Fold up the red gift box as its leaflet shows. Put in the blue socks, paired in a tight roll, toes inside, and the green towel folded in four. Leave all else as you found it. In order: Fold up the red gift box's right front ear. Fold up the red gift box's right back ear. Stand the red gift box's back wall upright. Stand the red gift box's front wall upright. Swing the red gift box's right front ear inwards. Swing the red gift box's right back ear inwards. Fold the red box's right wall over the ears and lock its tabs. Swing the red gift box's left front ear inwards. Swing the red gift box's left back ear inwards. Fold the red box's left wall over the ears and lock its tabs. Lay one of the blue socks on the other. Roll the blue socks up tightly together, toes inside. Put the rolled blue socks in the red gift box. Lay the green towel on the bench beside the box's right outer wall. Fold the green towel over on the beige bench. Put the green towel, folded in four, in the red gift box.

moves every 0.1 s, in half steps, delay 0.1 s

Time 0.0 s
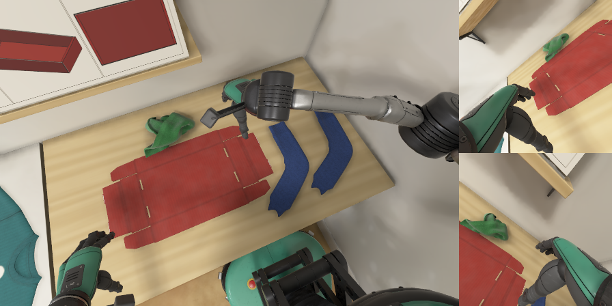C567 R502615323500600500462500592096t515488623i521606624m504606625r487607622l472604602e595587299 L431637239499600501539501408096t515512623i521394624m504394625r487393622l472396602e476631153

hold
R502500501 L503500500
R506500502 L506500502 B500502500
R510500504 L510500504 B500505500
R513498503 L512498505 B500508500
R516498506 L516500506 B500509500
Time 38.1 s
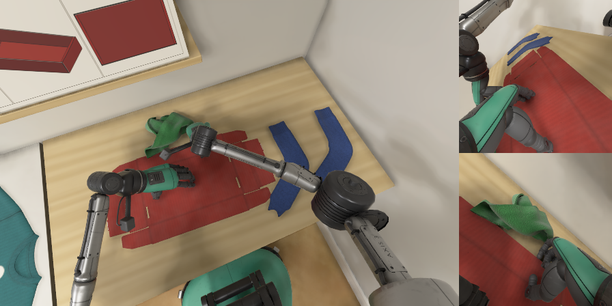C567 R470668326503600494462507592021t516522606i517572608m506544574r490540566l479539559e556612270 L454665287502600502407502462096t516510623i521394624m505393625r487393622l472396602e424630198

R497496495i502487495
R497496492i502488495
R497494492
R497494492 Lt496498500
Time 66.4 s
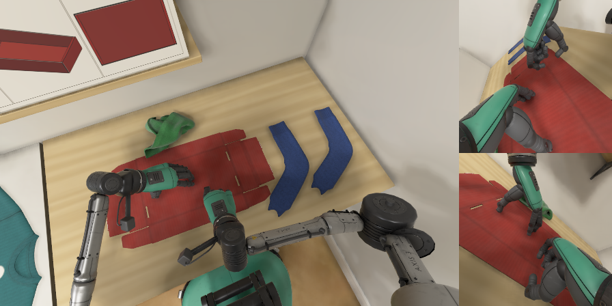C567 R487662273497600508462491592021t517522606i517572608m506544574r490540566l479539559e582621261 L453665287501600503408502461096t515508623i521394624m504394625r487393622l472396602e424630198

R534488516499466502500 L500528497
R534490516497466500500
R532492518497466500500 L500526497
R532494515498466499500 Lm500496501
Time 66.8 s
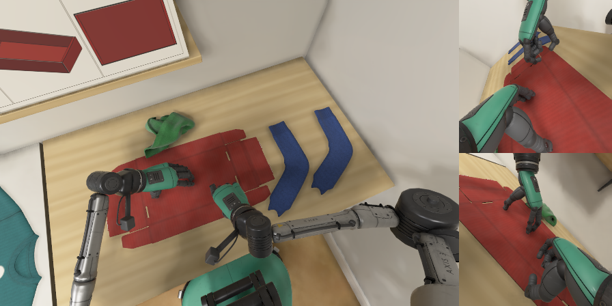C567 R494659275495600507441491580021t517522606i517572608m506544574r490540566l479539559e595612261 L453665287501600503408502461096t516509623i521394624m504394625r487393622l472396602e424630199

R534498516500466500500
R532500515499464502500
R532500518497464500500
R532502518497466500500
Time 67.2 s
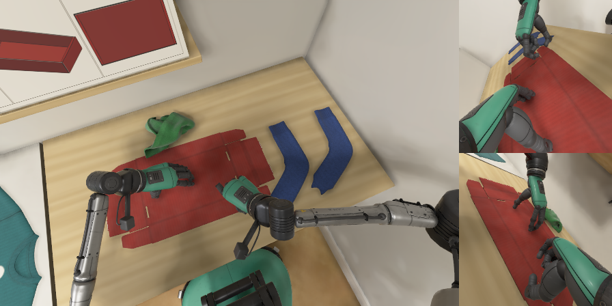C567 R500658278493600506423491563021t517522606i517572608m506544574r490540566l479539559e606602258 L453665288502600503408502461096t516508623i521394624m505394625r487393622l472396602e424630199

R532502518497466500500
R531504516498466499500 Lm499496501
R531504516500464500500
R531504516499464502500
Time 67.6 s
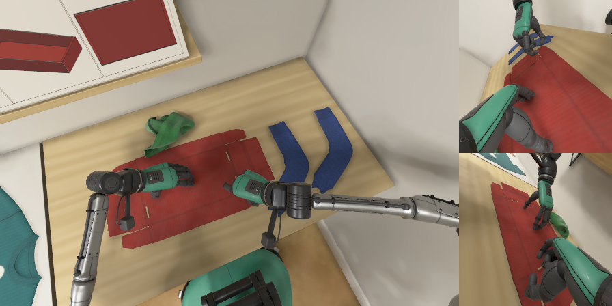C567 R507659280493600504410492543021t517522606i517572608m506544574r490540566l479539559e613594256 L453665288502600503408503461096t516508623i521394624m505394626r487393622l472396602e424630199

R532504518497464500500 Lt500500501
R531504516497466500500
R531506516498466499500 Lm499496500
R531506516498464499500
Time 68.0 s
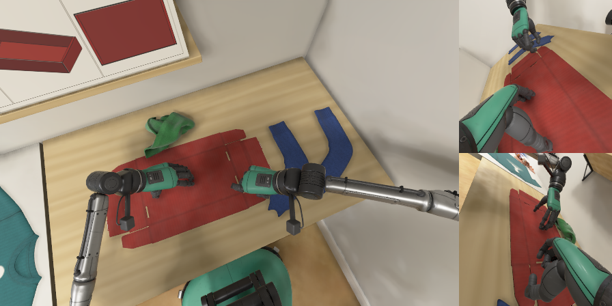C567 R513659283491600502403491520021t517522606i517572608m506544574r490540566l479539559e617589253 L453665288502600503408503461096t516508624i521394624m504394626r487393622l472396602e424630199

R530508518497464500500
R528508517499464502500 Lt500500499
R529510515499464502500
R529510515497464500500 Lm499495500
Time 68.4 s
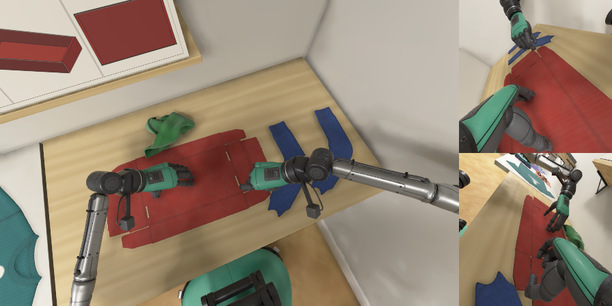C567 R519660287491600500400491496021t517522606i517572608m506544574r490540566l479539559e617588253 L453665287501600502408502461096t516508623i521394624m504394625r487393622l472396602e424630199

R530512518498464499500 Lt500499501
R527514518500466500500e488504514
R521512516499472502500
R514508512499480502500 Lt500499500
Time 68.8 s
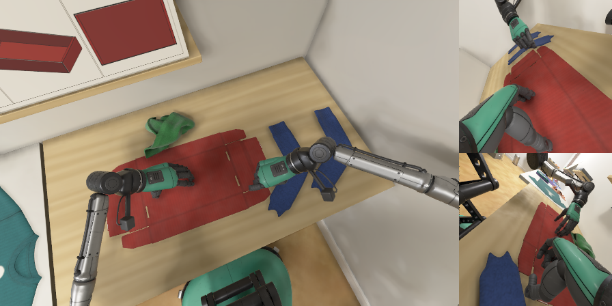C567 R525662290491600498404491472021t517522606i517572608m506544574r490540566l479539559e616589255 L453665287501600502408502461096t516508624i521394624m504394625r487393622l472396602e424630199

R506506505498490499500
Lt500500499
R500502503
Lt500499500
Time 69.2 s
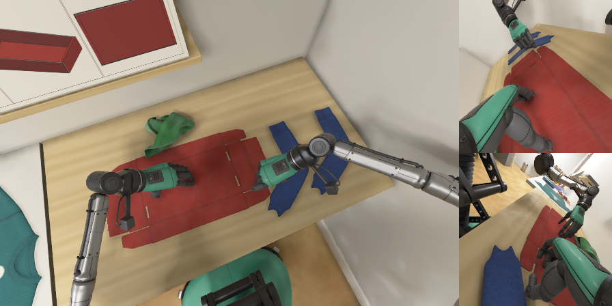C567 R527663290492600497406491466021t517522606i517572608m506544574r490540566l479539559e614590256 L453665287501600502408502461096t516508623i521394624m504393625r487393622l472396602e424630199

hold
hold
R500502503
R502502504
Lm498496500
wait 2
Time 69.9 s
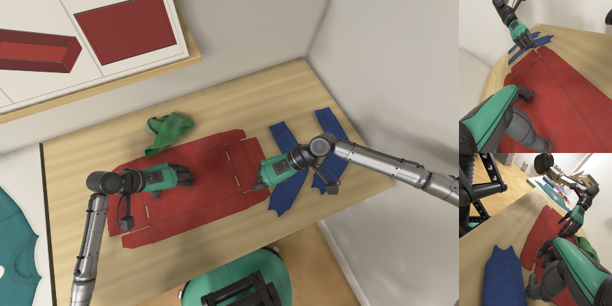C567 R527663290492600497406491466021t517522606i517572608m506544574r490540566l479539559e614590256 L453665287501600502408502461096t516508623i521394624m504393625r487393622l472396602e424630199

hold
hold
Lm499496501
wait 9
R496504502500498500500
R490508499
R486512498500496500500 Lt500499501
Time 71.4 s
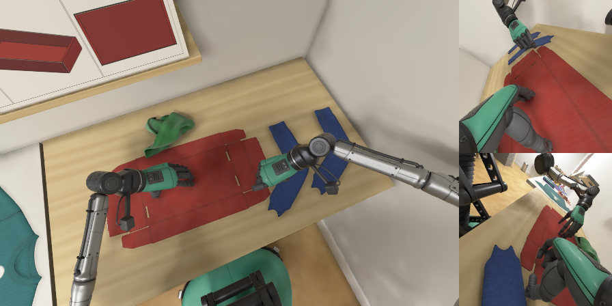C567 R527663290492600497406491466021t517522606i517572608m506544574r490540566l479539559e614590256 L453665287501600502408502461096t516508623i521394624m504394625r487393622l472396602e424630199

R486512498500494500500
R489514498500494500500 L500526497
R492516501498494499500
R494518500 Lt499499500
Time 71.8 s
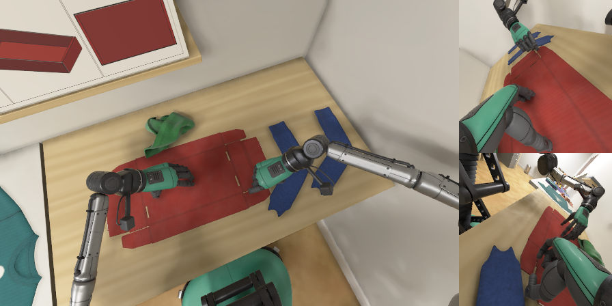C567 R524666289492600497408491462021t517522606i517572608m506544574r490540566l479539559e612592257 L453665287501600502408502461096t516508624i521394624m504394625r487393622l472396602e424630199

R496518502 Lt499500499m500496500
R499516502
R499512502
hold
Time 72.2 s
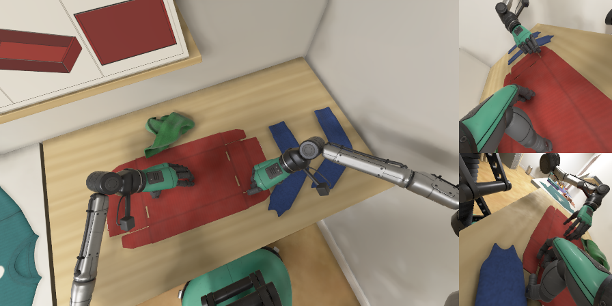C567 R523669289492600497408492461021t517522606i517572608m506544574r490540566l479539559e611593258 L453665287501600502408502461096t516508623i521394624m504393625r487393622l472396602e424630199

R500506503
hold
R500504503500500500500t499499501i499501501
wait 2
R499506502
R496506502i500502501
R494506500t500499501 Lt500500501
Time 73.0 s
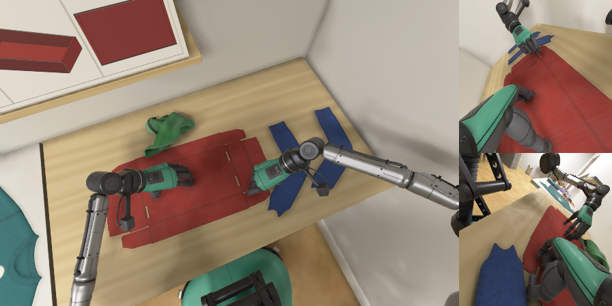C567 R523669289492600497408491462021t517522606i517571607m506544574r490540566l479539559e611594258 L453665287501600502408502461096t515508623i521394624m504393625r487393622l472396602e424630199

R492506501
R490506499i499502501
R490506499t500499500
R490508496
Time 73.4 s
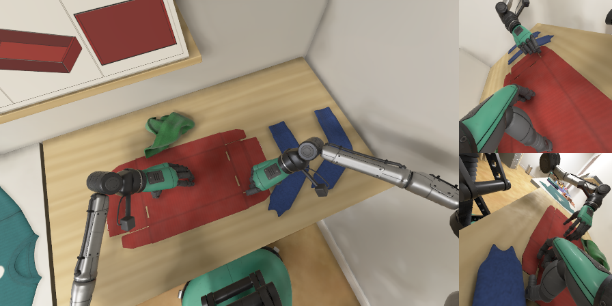C567 R523669289492600497408492462023t517520607i517573608m506544574r490540566l479539559e611594258 L453665287501600502408502461096t515508624i521394624m504394625r487393622l472396602e424630199

R487508497t499501500
hold
Ri500499500
Rt500505499i501495499m500500498r500500498l500500499
Rt499509498i501492498m500500497r500500497l501500497
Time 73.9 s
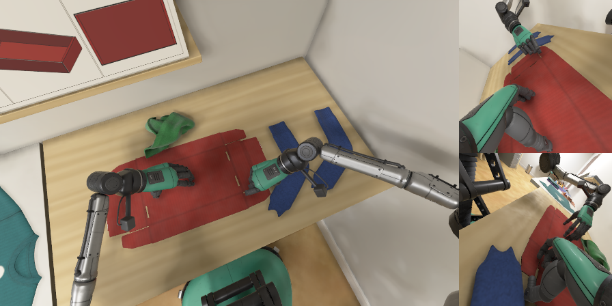C567 R522669289493600497408492462025t517518607i516573608m506544574r490540566l479539559e610594259 L453665287501600503408502461096t515508624i521394624m504394625r487393622l472396602e424630199

Rt500509498i501493498m500500497
Rt499503500i499504501m500500502r500500502l500500501 Lm500495501
Rt499504500m500500502r500500502
Ri499506501m500500502
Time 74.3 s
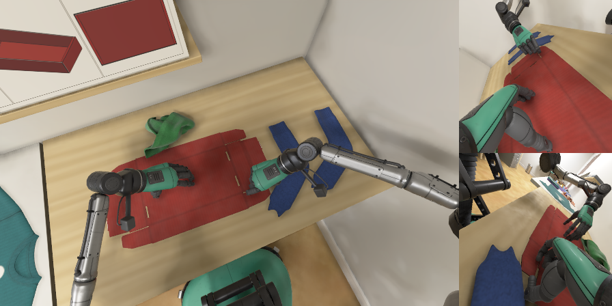C567 R522669289493600498408492462021t517519607i517566606m506543572r490540564l479539557e610594259 L453665287501600503408502461096t515508624i521394624m504394625r487393622l472396602e424630199

Rt499504499m500500501
Rt499504499
Rt498505498 Lt501500500m500494500
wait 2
Rt498506498
Rt498507498
hold
Lm500494499
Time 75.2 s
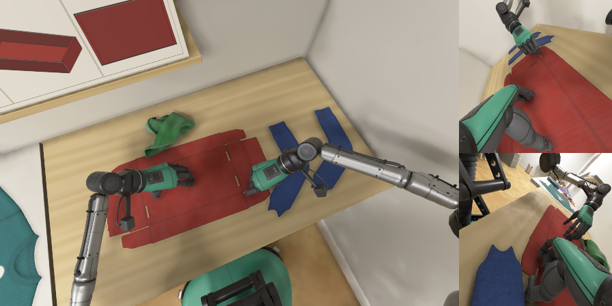C567 R522669289493600498408492462024t517519606i517572607m506543574r490540566l478539559e610594259 L453665287502600503408502461096t516508624i521394624m504394626r487393622l472396602e424630199

Rt498508499i500500501
Rt498508498
Rt498509498
Lm500494500
hold
Rt498510498
Rt498510497
hold
Rt498510498
Lm500494501
hold
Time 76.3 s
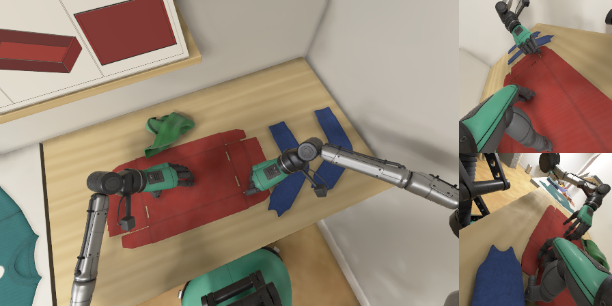C567 R522669289492600497408492462024t517519607i517572608m506543574r490540566l478539559e610594259 L453665287501600502408502461096t515508624i521394624m504394625r487393622l472396602e424630199

R488506495
R487504497
Rt498510498 Lm500493500
R489502498i500501500
hold
R489500498
R489498498
R487494499i500499500
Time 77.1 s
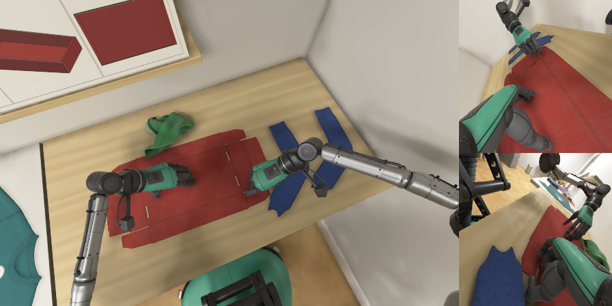C567 R522668288493600497408492462024t516519607i517573608m506543574r490540566l478539559e610594259 L453665287502600503408502461096t516508624i521394624m504394626r487393622l472396602e424630199

R487492499 Lt501500499
R487488499 Lm500493499
R487486499 Lt501500500
R487486499
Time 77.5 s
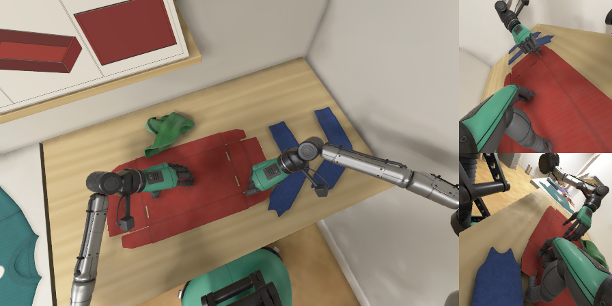C567 R522667288492600497408492462024t516518608i517572608m506543574r490540566l478539559e611593258 L453665287502600503408502461096t516509623i521394624m504393625r487393622l472396602e424630198

R486484498t499511497
R486482498 Lt501499500m499496500
R484482500t500511497
R483484498
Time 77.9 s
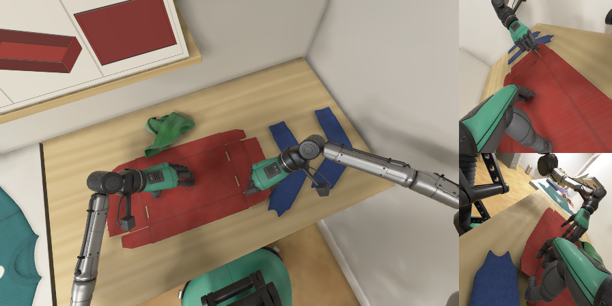C567 R522664288492600497408492462024t516518608i517572608m506543574r490540566l478539559e611592258 L453665287501600502408502461096t516509623i521394624m504391625r487393622l472396602e424630199

R486490498 Lm499497501
Rt500511497
Lm499498501
hold
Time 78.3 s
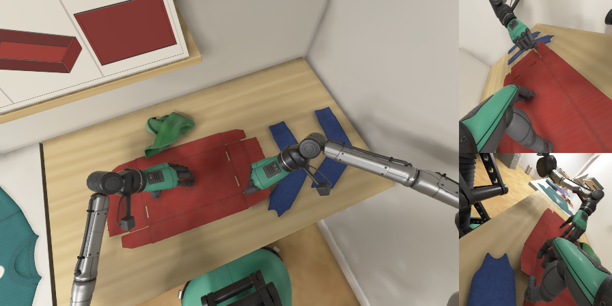C567 R521662288492600497408492462024t517518607i517572608m506543574r490540566l478539559e611592258 L453665287501600502408502461096t515509623i521394624m504392625r487393622l472396602e424630199

Lm500499501
hold
hold
Rt500511498 Lm499500501
hold
Rt501511498
Lm500501501
hold
hold
hold
Lm499502502
hold
hold
hold
Lt501498500m500503502
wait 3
Lm499504502
Lt500498501
hold
Lm500504502
Lm500504502
hold
hold
R489498498 Lm500505502
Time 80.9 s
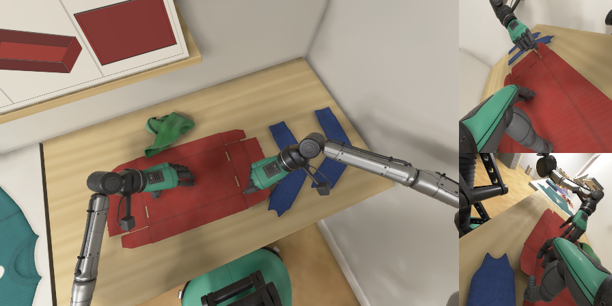C567 R521662288492600497408492462024t517519607i517572608m506543574r490540566l478539559e611592258 L453665288502600503408503461096t515510623i521394624m504393625r487393622l472396602e424630199

R489494498
R487490499
R486490498
R484488497
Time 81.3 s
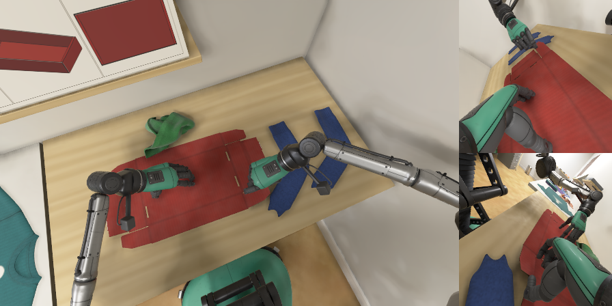C567 R520660288492600497408492462023t518519607i517572608m506543574r490540566l478539559e611592258 L453665288502600503408503461096t515511623i521394624m504393625r487393622l472396602e424630199

R484488497t500510498
R484488497
R483488495
R483488495
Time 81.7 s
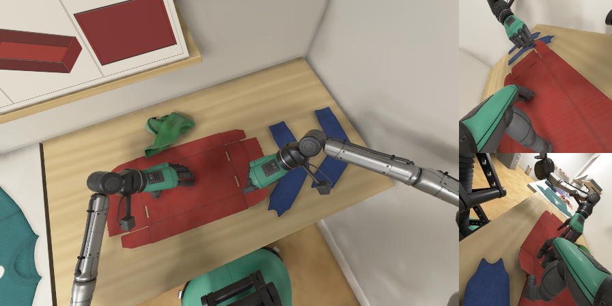C567 R519657287492600497408492462022t518520607i517572608m506543574r490540566l478539559e611591259 L453665288502600503408503461096t515510623i521394624m504393625r487393622l472396602e424630199

R481490494 Lt501498500
R480492496
R480494496t500507500 Lm500506502
R484498497
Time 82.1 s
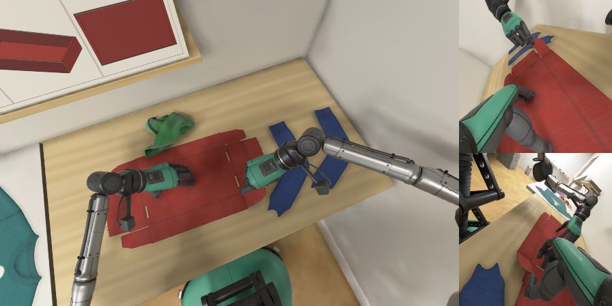C567 R517654287492600497408492462021t518522606i517572608m506543574r490540566l478539559e611591259 L453665287502600503408503461096t515510622i521394624m504393625r487393622l472396602e424630199

hold
Rt499506501
Rt499505501
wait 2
Rt499504501
Lm500507502
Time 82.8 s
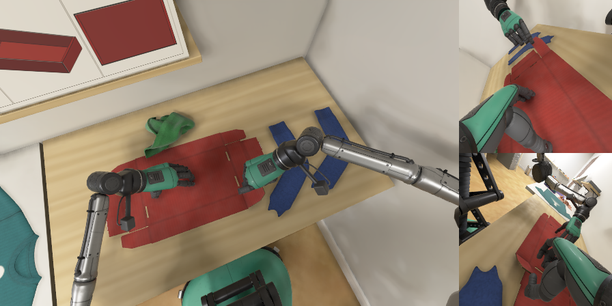C567 R516653286492600497408492461020t518523606i517572608m506543574r490540566l478539559e611590260 L453665287502600503408503461096t515510622i521394624m504393625r487393622l472396602e424630199

Rt499504501
Rt499504501
hold
R490506499t499503502
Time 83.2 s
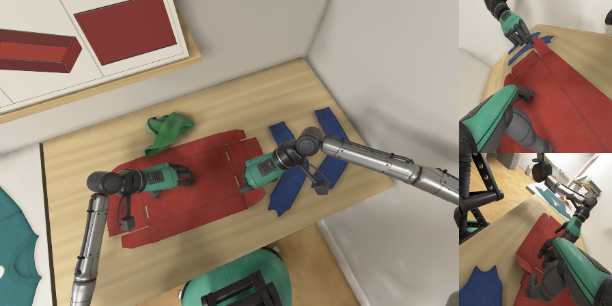C567 R516653286492600497408492461020t516522606i517572608m506543574r490540566l478539559e610590260 L453665287502600503408503461096t515511622i521394624m504393625r487393622l472396602e424630199

R486500498
R480494496 Lt502498501m501507502
R476492495
R474494493t500505500 Lm501508502
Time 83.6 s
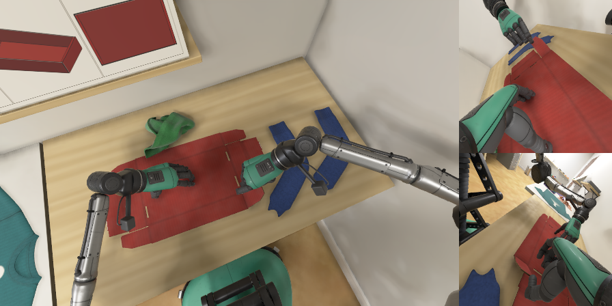C567 R514652286492600497408492462022t516521607i517572608m506543574r490540566l478539559e610590260 L453665288502600503408503461096t515511622i521394624m504393625r487393622l472396602e424630199

R474494493e488498511
R474496493t500504500e488498511
R474498493e489500509
R474500493
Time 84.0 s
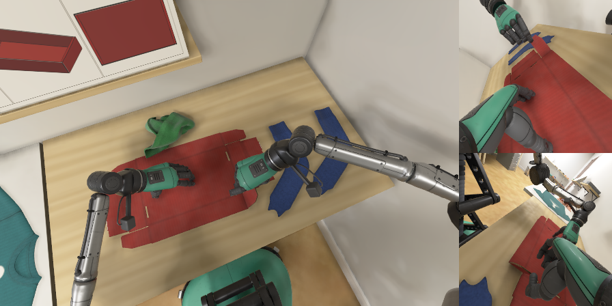C567 R510649284492600497408492461018t516524606i517572608m506543574r490540566l478539559e608590262 L454665288502600503408503461096t516511623i521394624m504393625r487393622l472396602e424630199

R474500493t500500501
R476502495t500498501
R476502495t500497502
R474504493t500496502
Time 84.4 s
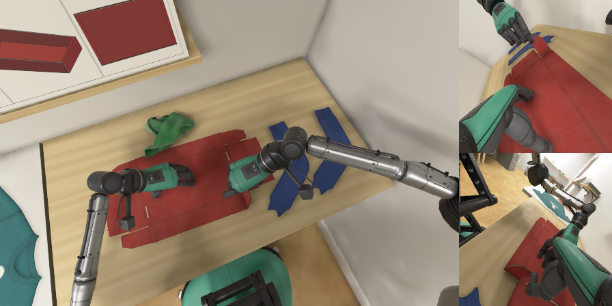C567 R505648282492600497408492461017t517525606i517572608m506543574r490540566l478539559e606591264 L453665288502600503408503461096t516511623i521394624m504393625r487393622l472396602e424630199

R475504492 Lt501498500
R477506493t499496502
R480508496t500496502
R484508497 Lm500508502
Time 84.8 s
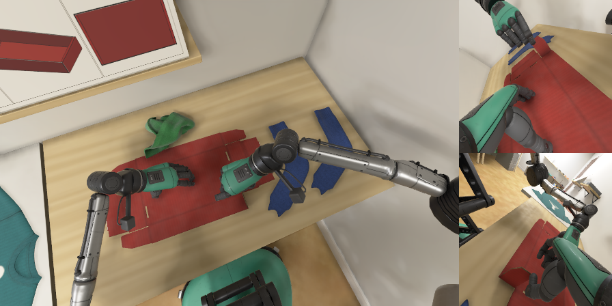C567 R501648281492600497408492461020t516523606i517572608m506543574r490540566l478539559e603592266 L453665288502600503408503461096t516510622i521394624m504393625r487393622l472396602e424630199

R487508499t500496502
R492508501
Lm500509502
Rt500496501
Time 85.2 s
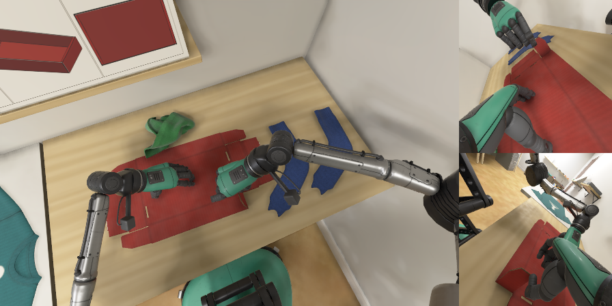C567 R499649280492600497408492461021t517522606i517572608m506543574r490540566l478539559e601593267 L453665288502600503408503461096t515510622i521394624m504393625r487393622l472396602e424630199

hold
hold
hold
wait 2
R500500503 Lm501510502
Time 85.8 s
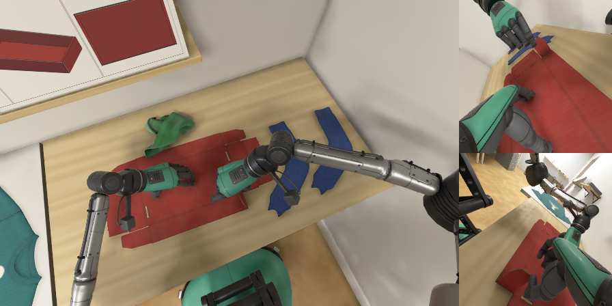C567 R499649280492600497408492461022t517521606i517572608m506543574r490540566l478539559e601593267 L453665288502600503408503462096t515511622i521394624m504393625r487393622l472396602e424630199

R500494503
R502488501 Lm501510503
R502486501t500500501
R503486503501502498500t500501500 Lm500510503
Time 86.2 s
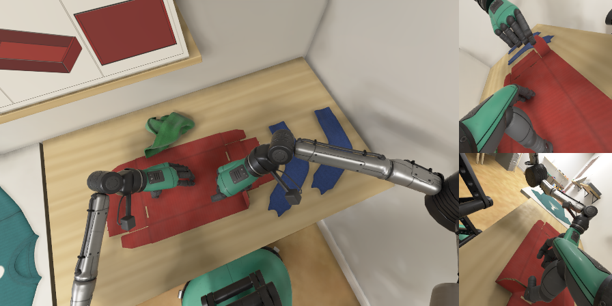C567 R499647280492600497408491461024t517518607i517572608m506543574r490540566l478539559e601592266 L453665288502600503408503461096t516511622i521394624m504393625r487393622l472396602e424630199

R506490505t500502499
R512492508501502496500t500502499
R516494509501504496500
R521496510501504496500
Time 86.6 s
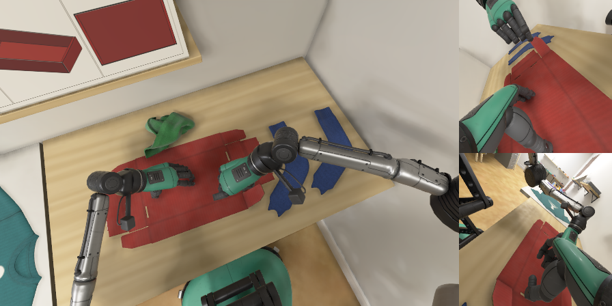C567 R501645280494600498408494462022t517520607i517572608m506543574r490540566l478539559e603591266 L453665288502600503408503461096t516511622i521394624m504393625r487393622l472396602e424630199

R523498510501502496500
R521500510
R515500510500502497500
R508502507
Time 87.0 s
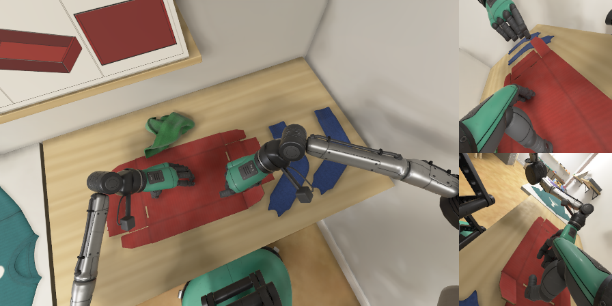C567 R505644282496600499407496464022t517521607i517572608m506543574r490540566l478539559e605590264 L453665288502600503408503462096t516511622i521394624m504393625r487393622l472396602e424630199

hold
hold
hold
Lm500511502
hold
R497500503
hold
hold
R499500502
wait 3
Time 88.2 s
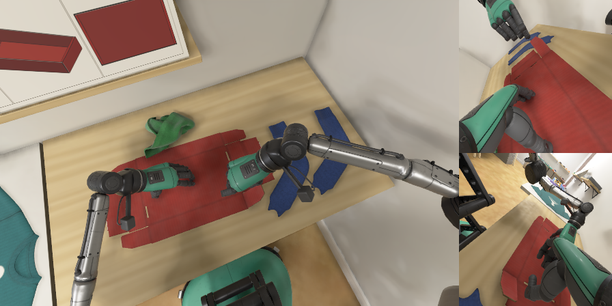C567 R506644282497600499407496465022t517521607i517572608m506543574r490540566l478539559e606589264 L453665288502600503408503462096t516511622i521394624m504393625r487393622l472396602e424630199

hold
hold
hold
hold
hold
hold
hold
hold
Lm500511503
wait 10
Lm500511502
hold
hold
hold
hold
hold
hold
hold
hold
hold
Rt500500501i500502503m500500501
Rt501495509i500509511m499501513
Rt502483516i503521517m499512534 Lm500512502
Rt500473515i503528512m499542546
Rt498475507i506519505m501555535
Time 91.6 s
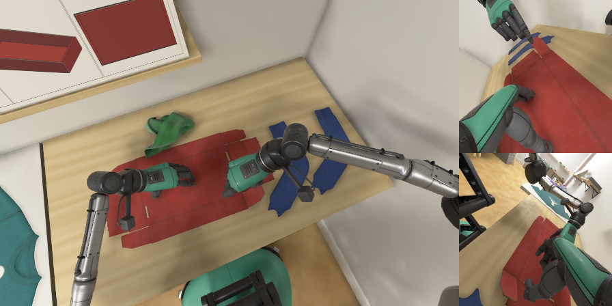C567 R506644282497600499407496465044t518510620i518589623m505548600r490540566l478539559e606589264 L454665288502600503408503462096t516511622i521394624m504394625r487393622l472396602e424630199

Ri503511499m501548515
Rt498493498i504504499m501526502
Rm500511499
Rt499498500m500504500
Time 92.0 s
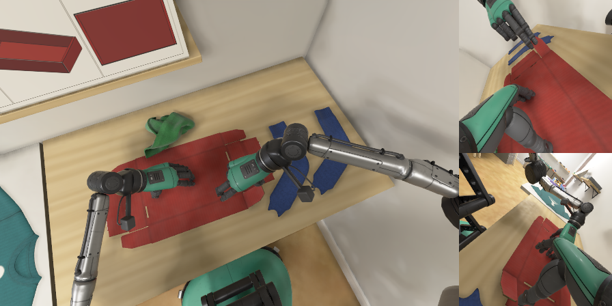C567 R506644282497600499407496465096t515489623i523606624m506604625r490540566l478539559e606589264 L454665288502600503408503462096t516511622i521394624m504394625r487393622l472396602e424630199

Rt500499500
hold
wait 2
R507502498507500501500t500502501i500498501m500497500
R516502490513500503500 L497526495
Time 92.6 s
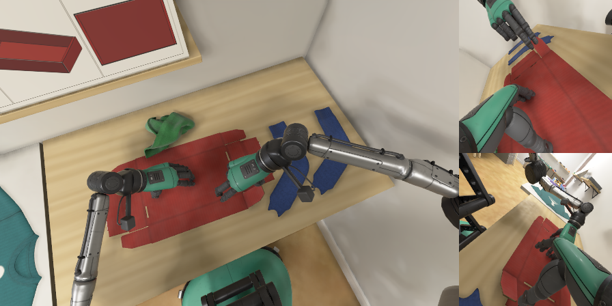C567 R506644282497600499407497465096t515488623i524606624m506606625r490540566l478539559e606589264 L454665288502600503408503462096t516511622i521394624m504394625r487393622l472396602e424630199

R526502486520502504500 L498528496
R529502482526502507500 L498530496
R529504482527502508500
R526508486527502508500 L497532495
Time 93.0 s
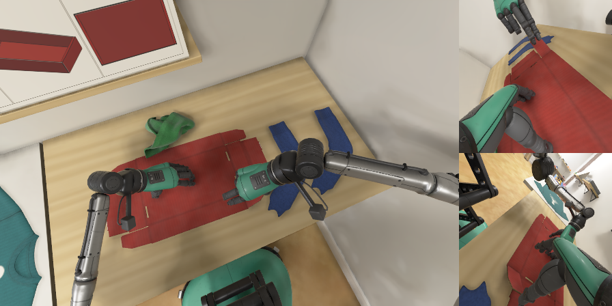C567 R511644279493599515406498465096t515490624i524604625m506604625r490540566l478539559e613586258 L454665288502600503408503462096t516512622i521394624m504394625r487393622l472396602e424630199

R519508490529502507500 L497534495m500511503
R511508494529502507500 Lm500510503
R505512497527500508500
R503516500527500508500
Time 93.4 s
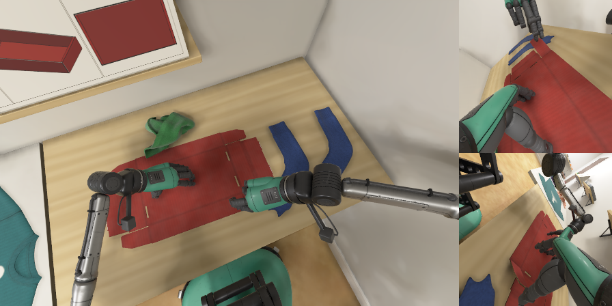C567 R515645278488593535406500467096t515490624i524604625m506604625r490540566l478539559e620583250 L454665288502600503408503462096t516512622i521394624m504394625r487393622l472396602e424630199

R502522501527500508500
R499526502527500508500
R498530506529500509500
R496532507526500510500
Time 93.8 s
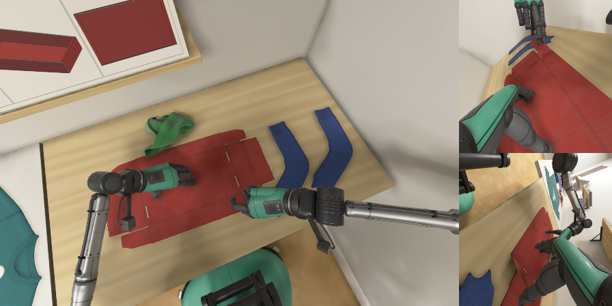C567 R515649278482584552406500467096t515490624i524604625m506604625r490540566l478539559e623582246 L454665288502600503408503462096t516512622i521394624m504394625r487393622l472396602e424630199

R496528507522500508500 Lm500509503
R496522507516498506500
hold
R499506504503500500500
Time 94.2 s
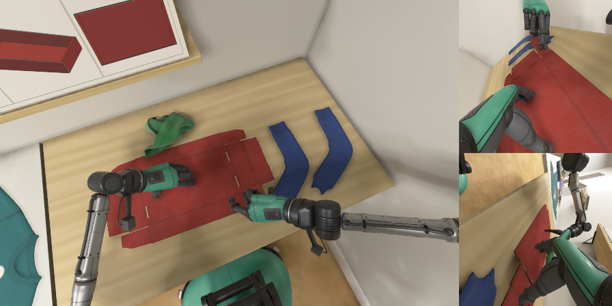C567 R514654279477575563406500466096t515490624i524604625m506604625r490540566l478539559e623584246 L454665288502600503408503462096t516512622i521394624m504394625r487393622l472396602e424630199

hold
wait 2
Lm500508503
R496500505t500505501i500495501m500495500
R495500503
